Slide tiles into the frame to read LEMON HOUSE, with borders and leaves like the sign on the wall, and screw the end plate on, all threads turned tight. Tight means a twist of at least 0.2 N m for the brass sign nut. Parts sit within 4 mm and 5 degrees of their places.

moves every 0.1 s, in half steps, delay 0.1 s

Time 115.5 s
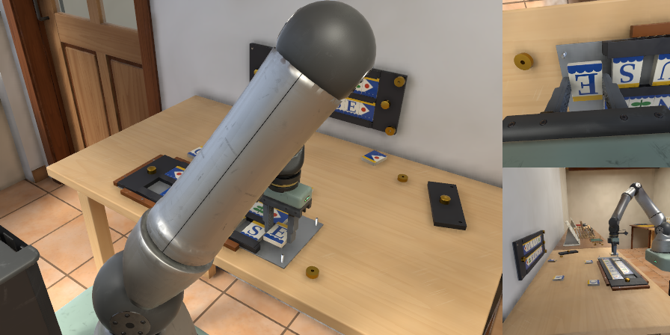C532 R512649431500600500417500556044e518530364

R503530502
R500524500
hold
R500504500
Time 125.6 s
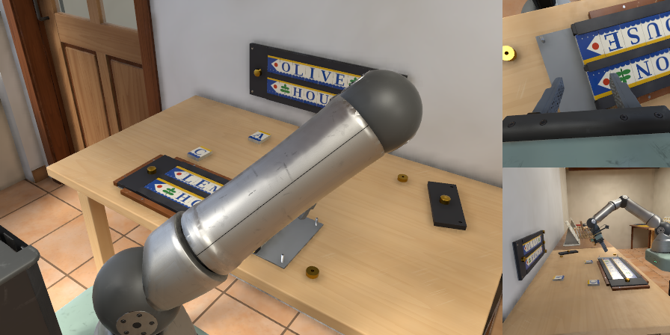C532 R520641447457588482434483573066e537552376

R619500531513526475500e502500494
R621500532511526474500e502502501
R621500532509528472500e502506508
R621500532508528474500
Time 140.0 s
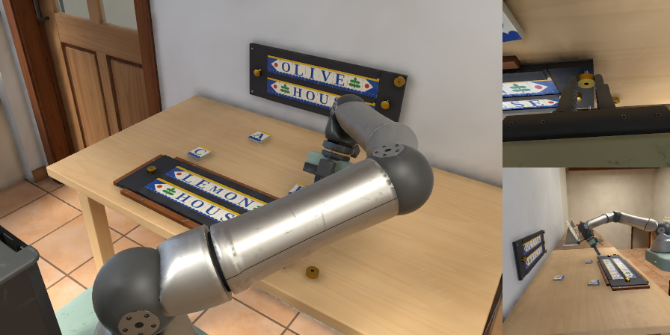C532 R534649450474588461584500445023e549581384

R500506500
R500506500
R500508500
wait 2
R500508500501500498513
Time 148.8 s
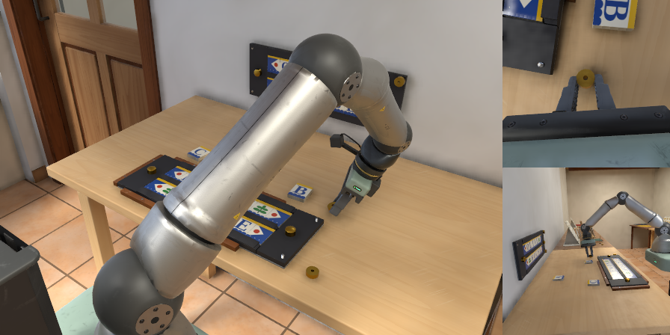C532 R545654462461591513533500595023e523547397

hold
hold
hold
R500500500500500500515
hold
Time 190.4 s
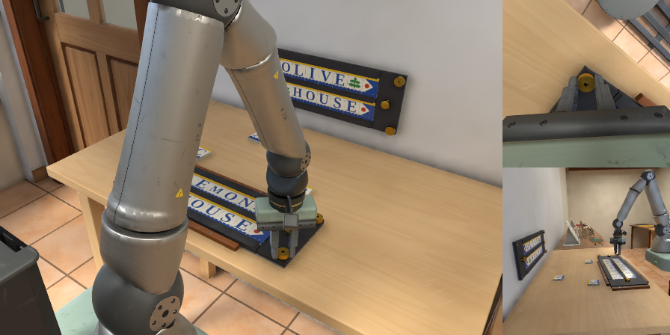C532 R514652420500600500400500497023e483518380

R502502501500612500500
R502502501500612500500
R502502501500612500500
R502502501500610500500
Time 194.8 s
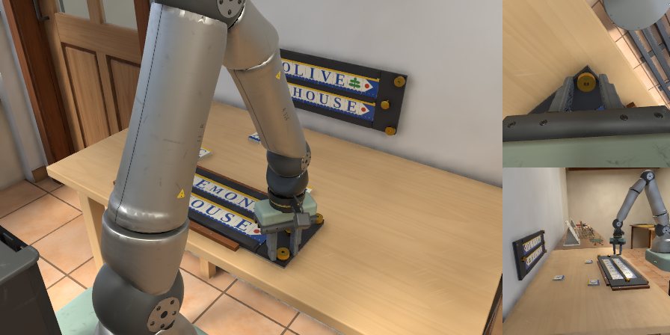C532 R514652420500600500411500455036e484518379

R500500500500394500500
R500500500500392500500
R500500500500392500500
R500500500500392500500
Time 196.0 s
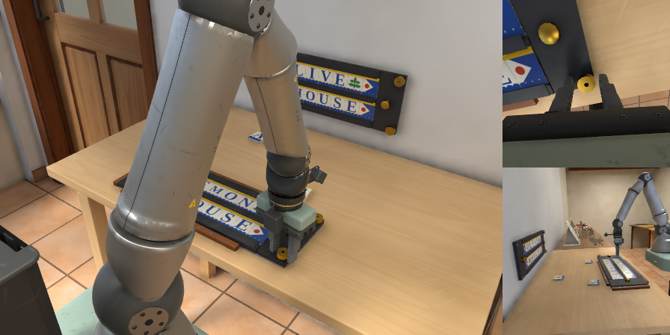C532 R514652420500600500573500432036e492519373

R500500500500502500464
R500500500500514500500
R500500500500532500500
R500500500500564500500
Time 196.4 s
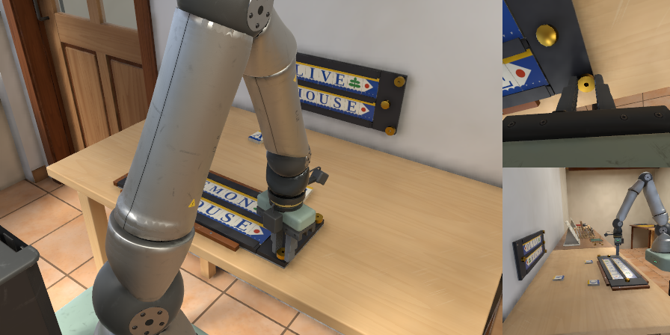C532 R514652420500600500568500426023e492518373

R500500500500596500500
R499502502500608500500
R499502502500610500500
R499502502500610500500
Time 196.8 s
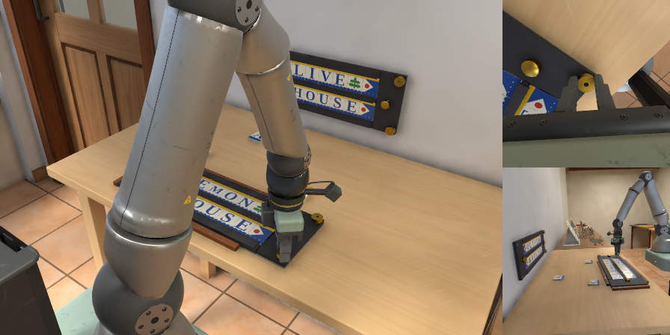C532 R514652420500600500502500400023e489518376

R499500502500610500500
R499500502500610500500
R499502502500610500500
R499502502500610500500
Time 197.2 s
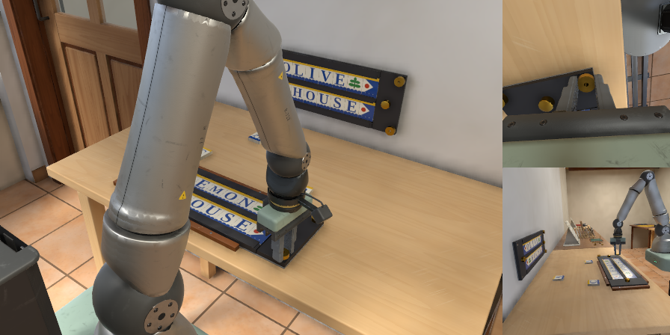C532 R514652420500600500426500433023e485518378

R501502503500610500500
R501502503500610500500
R501502503500612500500
R501502503500610500500
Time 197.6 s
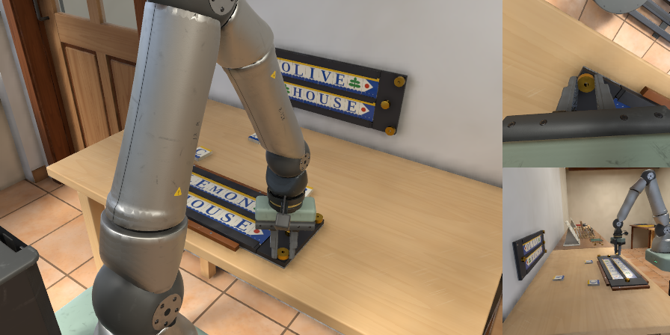C532 R514652420500600500401500513023e482518381

R501502503500610500500
R501502503500610500500
R501502503500610500500
R501502503500612500500
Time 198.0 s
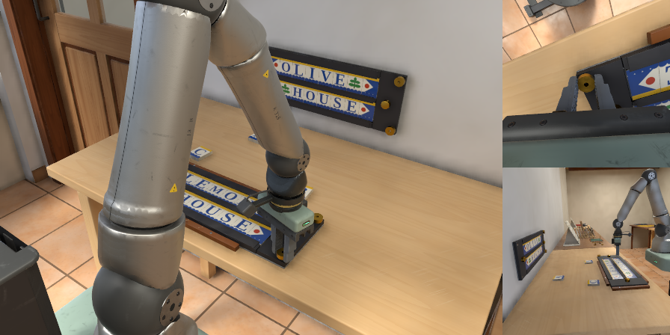C532 R513652420500600500444500583023e479518383

R502502501500610500500
R502502501500610500500
R502502501500610500500
R502502501500610500500
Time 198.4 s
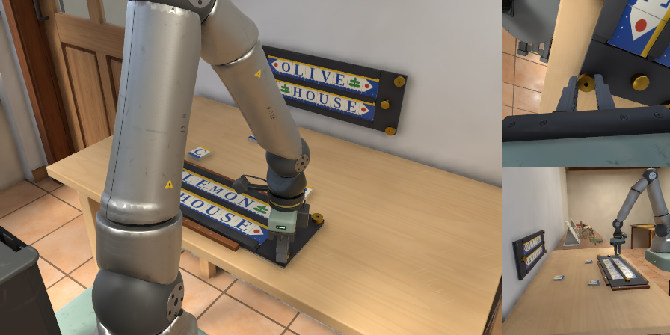C532 R513652420500600500527500596023e476518386

R502502501500610500500
R502502501500612500500
R502502501500612500500
R502502501500610500500
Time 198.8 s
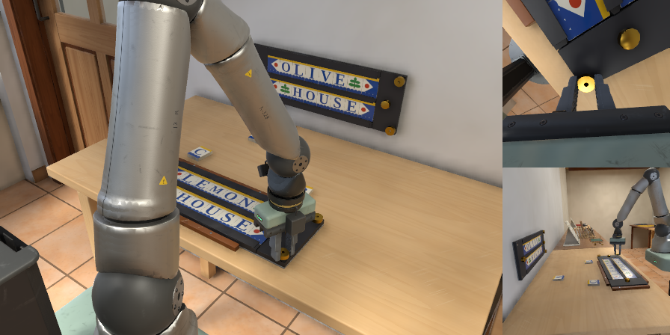C532 R513652420500600500590500543023e472519389

R500502500500610500500e470510526
R500502500500610500500
R500502500500608500500
R500502500500596500500
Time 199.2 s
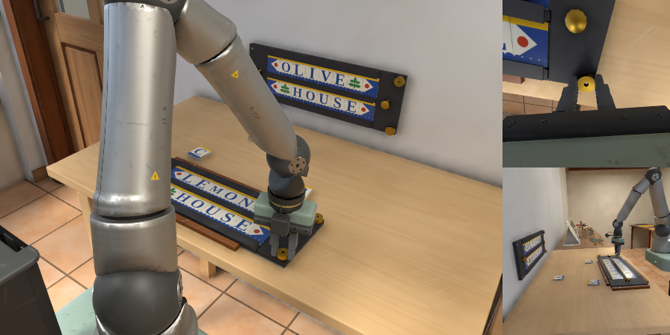C532 R514652420500600500592500460023e466521394

R500500500500578500500
R500500500500546500500
hold
hold
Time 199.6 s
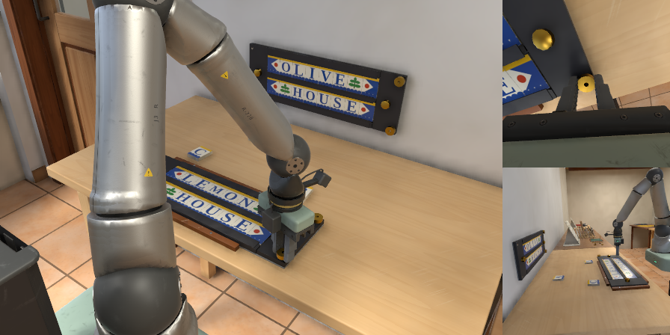C532 R514652420500600500563500422023e461523398

R500500500500486500513
R500500500500468500500
R500500500500436500500
R500500500500406500500
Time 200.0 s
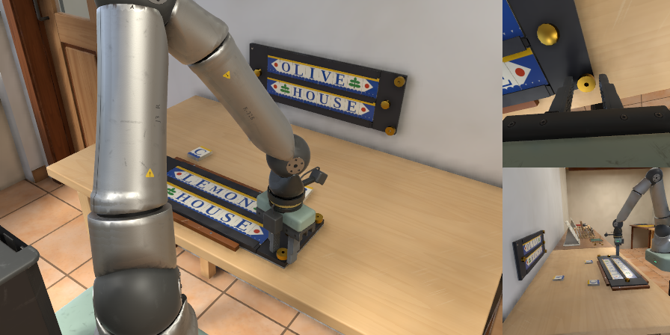C532 R514652420500600500576500435036e462522397

R500500500500394500500
R500500500500392500500
R500500500500392500500
R500500500500392500500
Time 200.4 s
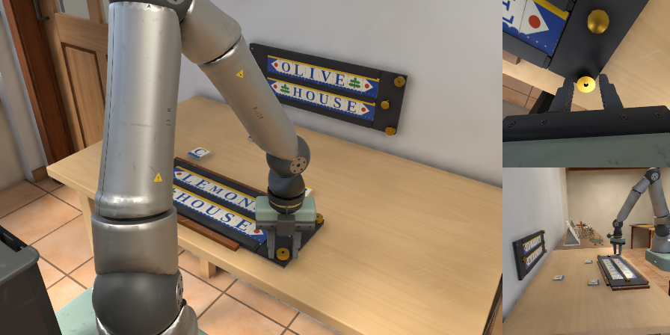C532 R514652420500600500599500511036e468520393

R500500500500392500500
R500500500500392500500
R500500500500392500500
R500500500500392500500
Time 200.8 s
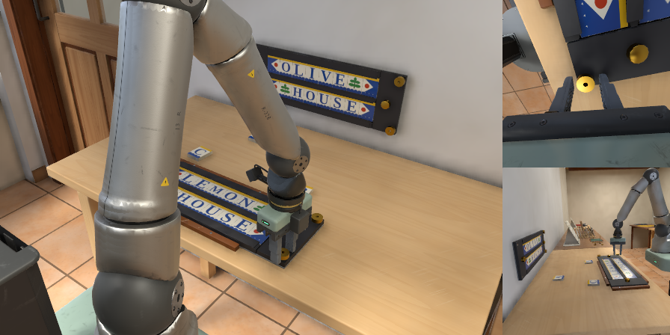C532 R514652420500600500558500582036e473519388

R500500500500392500500
R500500500500392500500
R500500500500392500500
R500500500500392500500
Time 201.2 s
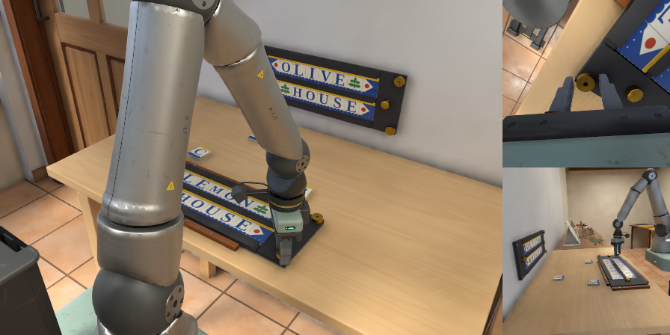C532 R514652420500600500478500597036e477518385

R500500500500392500500
R500500500500392500500
R500500500500392500500
R500500500500392500500
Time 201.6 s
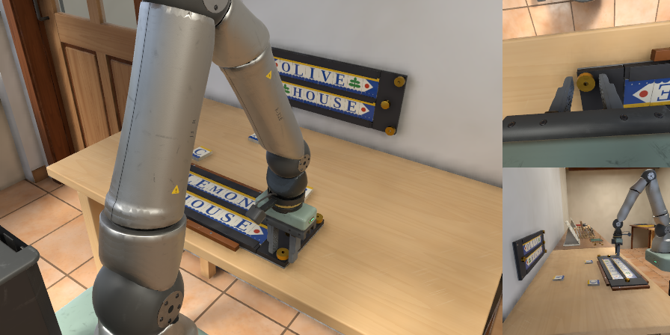C532 R514652420500600500412500548036e480518382

R500500500500392500500
R500500500498392499500
R500500500500392500500
R500500500500392500500
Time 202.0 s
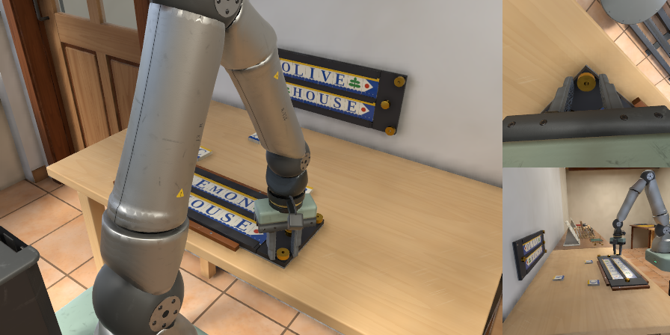C532 R514652420500600500406500467036e484518380

R501500498500392500500
R500500500500392500500
R500500500500392500500
R500500500500392500500
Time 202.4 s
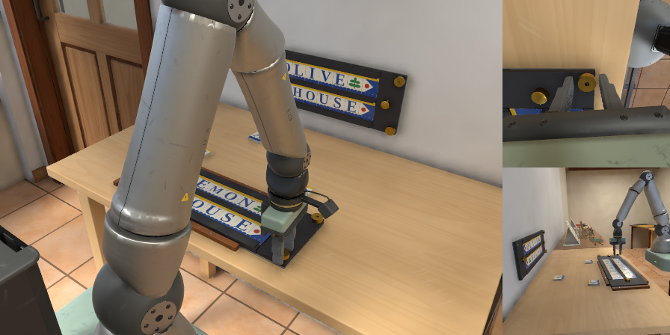C532 R514652420500600500452500412036e487518377

R500500500500392500500
R500500500500394500500
R498500499500406500500
R500500500500422500500
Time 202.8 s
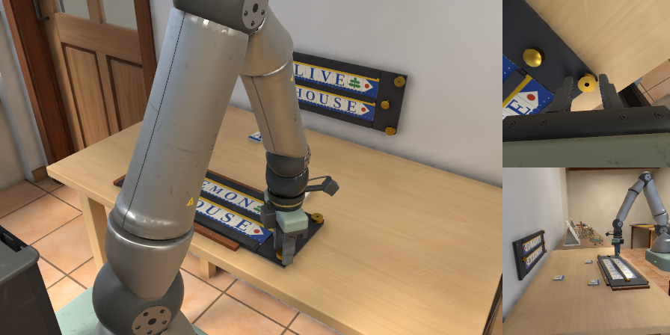C532 R514652420500600500541500409036e491518375

R500500500500454500500
hold
hold
hold
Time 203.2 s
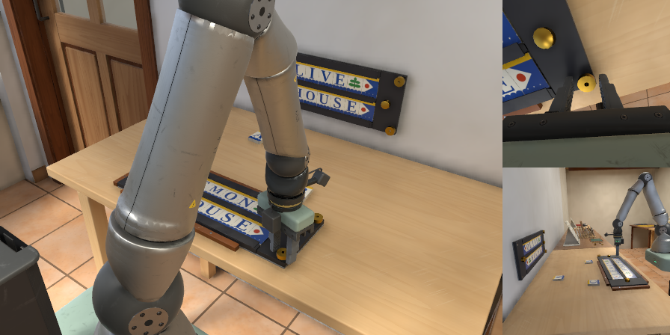C532 R514652420500600500565500424036e492519373

R500500500502514501464
R500500500500532500500
R500500500500564500500
R500500500500596500500
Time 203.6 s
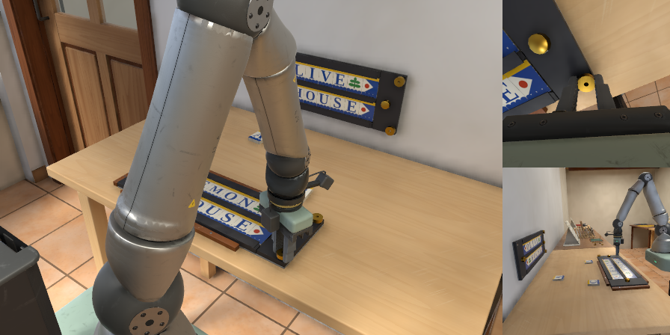C532 R514652420500600500550500413023e492519374

R500500500500610500500
R500500500500610500500
R499500502500610500500
R499500502500610500500
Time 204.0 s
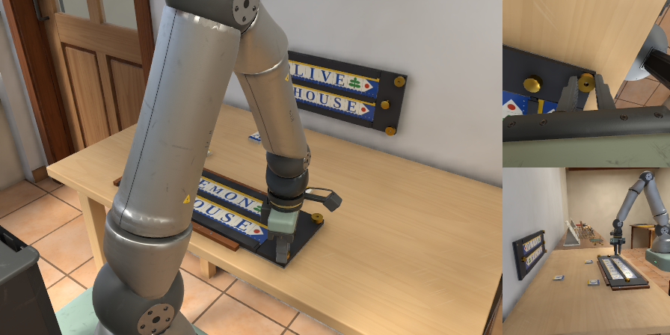C532 R514652420500600500469500405023e488518376

R499500502500610500500
R499500502500610500500
R501500503500610500500
R501500503500610500500
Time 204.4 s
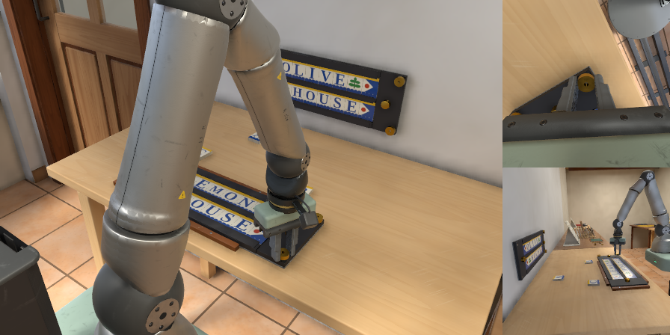C532 R514652420500600500408500460023e485518379

R501500503500610500500
R501500503500610500500e481500516
R501500503500610500500
R501500503500610500500
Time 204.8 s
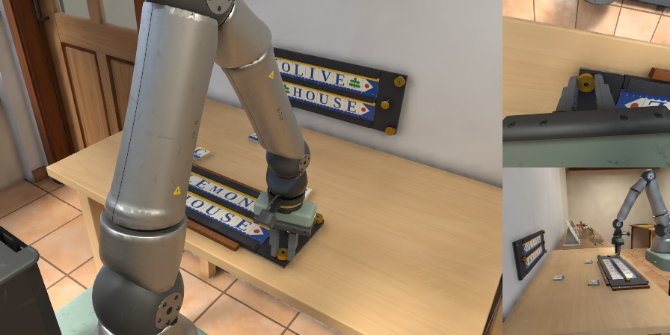C532 R514652420500600500410500543023e481518382

R502500501500612500500
R502500501500612500500
R502500501500610500500
R502500501500610500500
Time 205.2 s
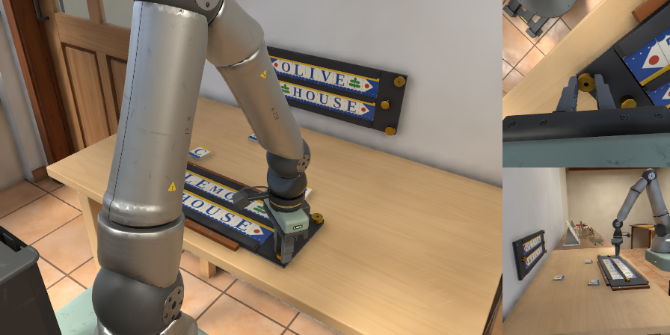C532 R514652420500600500475500597023e478518384

R502500501500610500500
R502500501500610500500
R502500501500610500500
R502500501498610499500
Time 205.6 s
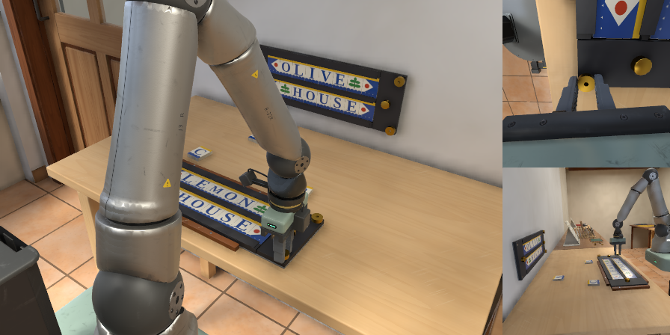C532 R514652420500600500556500583023e475519387

R502500501498610499500
R502500501500612500500
R502500501500612500500
R500500500500610500500e469510527
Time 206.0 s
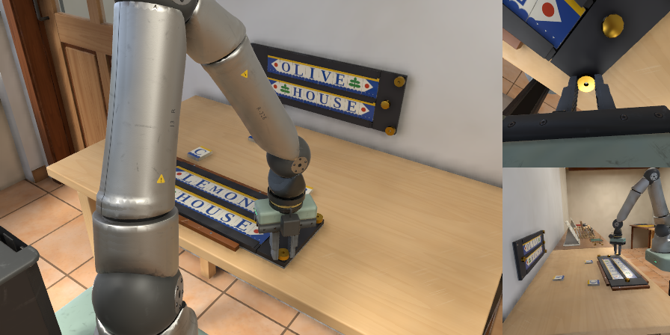C532 R514652420500600500597500522023e470520391

R500500500500610500500
R500500500500608500500
R500500500498596499500
R500500500498578499500
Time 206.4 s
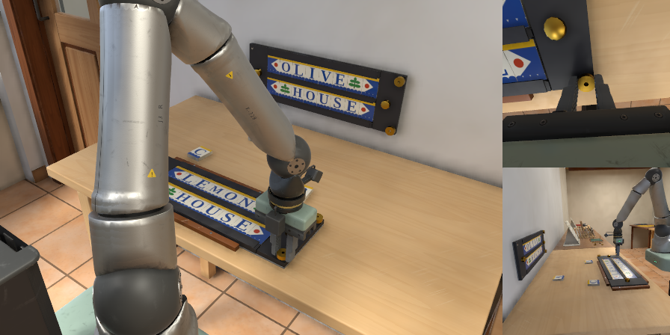C532 R514652420500600500575500434023e463522397

R500500500500544500500e478510518
R500500500500514500500
hold
hold
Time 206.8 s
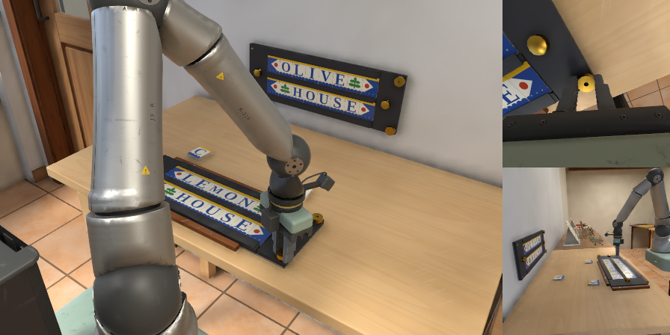C532 R514652420500600500554500416023e459524401

R500500500500486500513
R500500500500468500500
R500500500500436500500
R500500500500406500500
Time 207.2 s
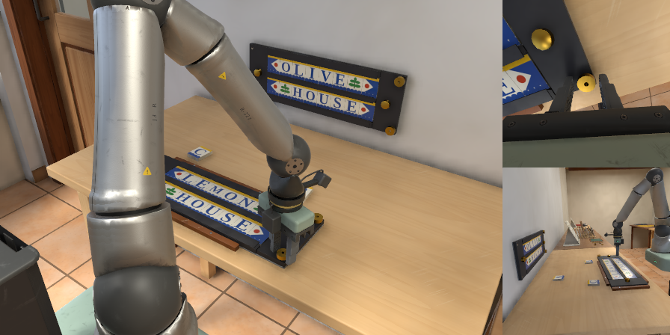C532 R514652420500600500568500427036e460524400

R500500500500394500500
R500500500500392500500
R500500500500390500500
R500498500500392500500
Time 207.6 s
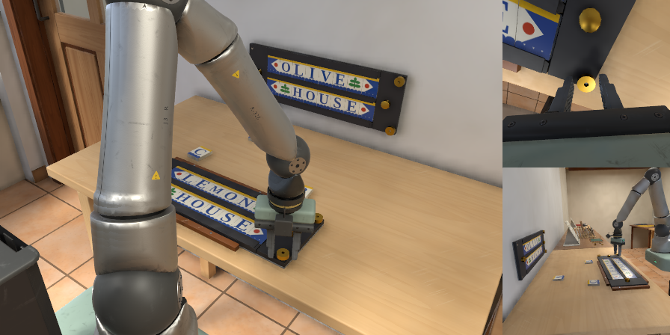C532 R514652420500600500600500500036e466521395

R500500500500392500500
R500500500502392501500
R500500500500392500500
R500500500500392500500
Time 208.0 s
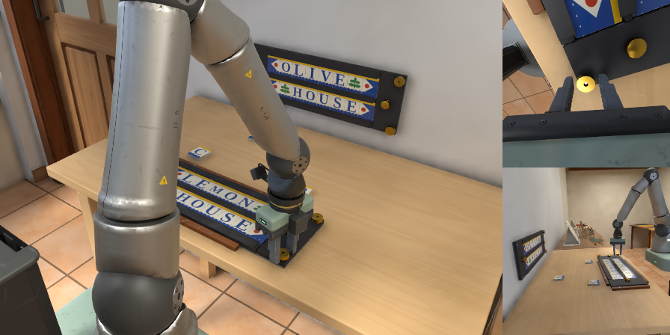C532 R514652420500600500567500575036e472519390

R500500500499392502500
R500500500500392500500
R500500500500394500500
R500500500500392500500
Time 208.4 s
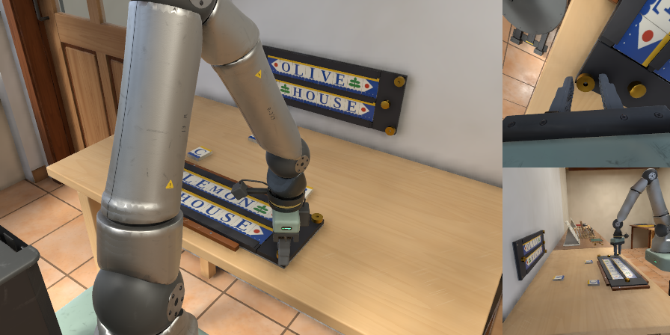C532 R513652420500600500489500599036e476518386

R502500501500392500500
R500500500500392500500
R500500500500392500500
R500500500500392500500
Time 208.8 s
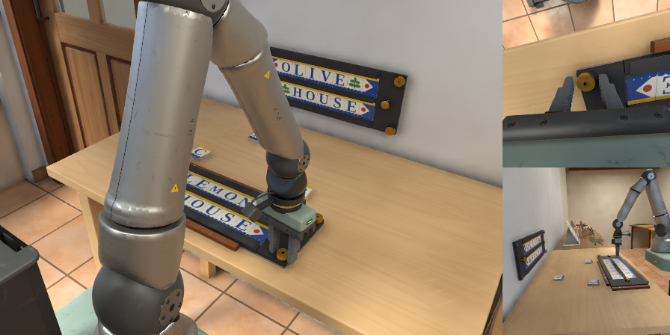C532 R514652420500600500425500566036e480518383

R500500500500392500500
R500500500500392500500
R500500500500392500500
R500500500500392500500
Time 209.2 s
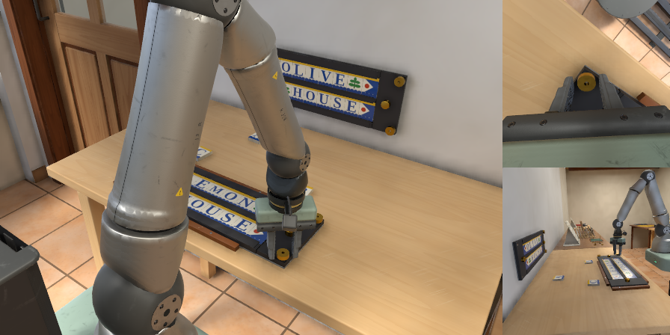C532 R514652420500600500402500478036e483518381

R500500500500392500500
R500500500500392500500
R500500500500392500500
R500500500500392500500
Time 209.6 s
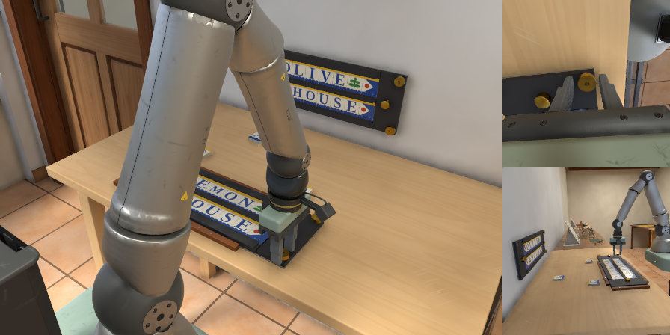C532 R514652420500600500451500413036e487518378

R500500500500392500500
R500500500500394500500
R500500500500406500500
R500500500500422500500
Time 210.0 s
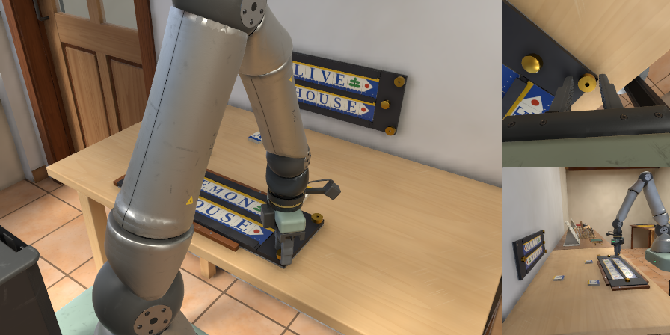C532 R514652420500600500530500405036e490518375

R498500499500456500500
R498500499500486500500
R500500500
hold
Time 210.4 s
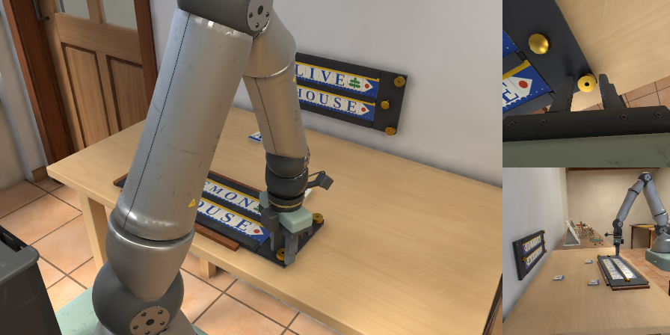C532 R513652420500600500556500417036e492519374

R500500500500504500464
R500500500500514500500
R500500500500532500500
R500500500500566500500
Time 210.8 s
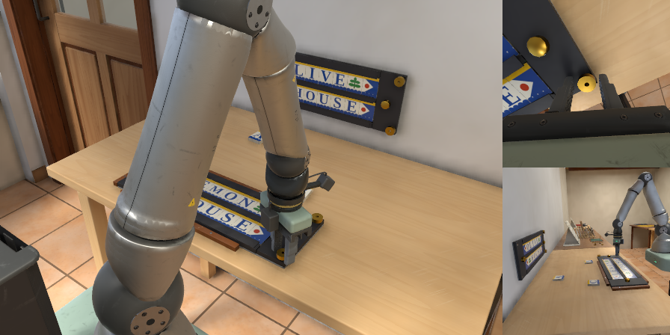C532 R514652420500600500549500413036e492519374

R500500500500598500500
R500500500500612500500
R500500500500614500500
R500500500500614500500
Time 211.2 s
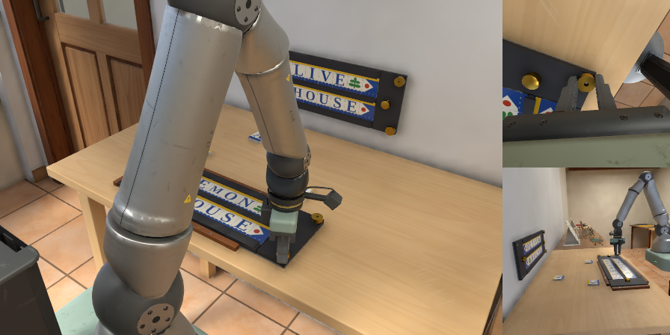C532 R514652420500600500476500403025e489518377

R500500500500614500500e477498516
R500500500500614500500
R500500500500614500500
R502500501498614499500
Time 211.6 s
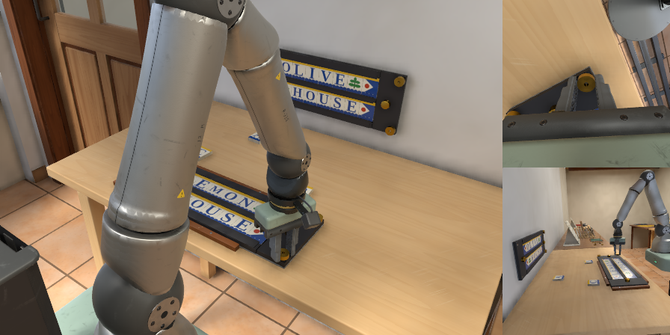C532 R514652420500600500410500457025e484518380

R502500501498614499500
R502500501500614500500
R502500501501614498500
R502500501501616498500
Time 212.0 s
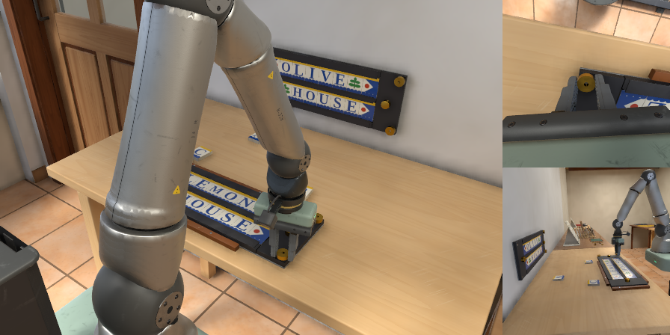C532 R514652420500600500410500543025e481518382

R502500501500616500500
R502500501500614500500
R502500501500614500500
R502500501500614500500
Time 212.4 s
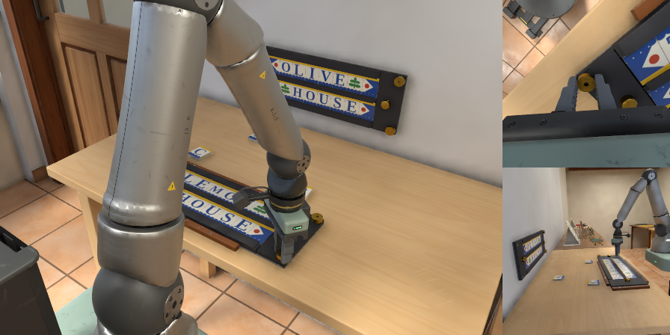C532 R514652420500600500476500597025e478518385

R502500501498614499500
R502500501498614499500
R502500501500614500500
R502500501500614500500
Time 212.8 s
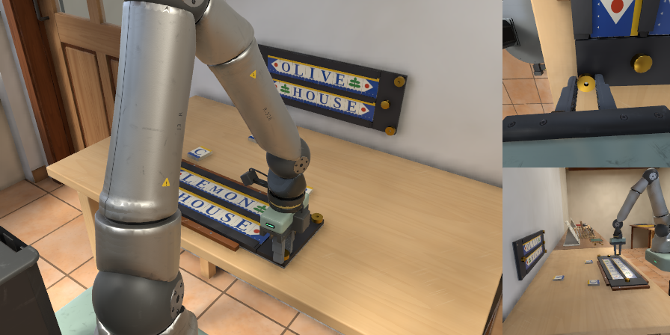C532 R514652420500600500560500580025e474519388

R500500500500614500500
R500500500500614500500
R500500500498616499500e468510529
R500500500498614499500
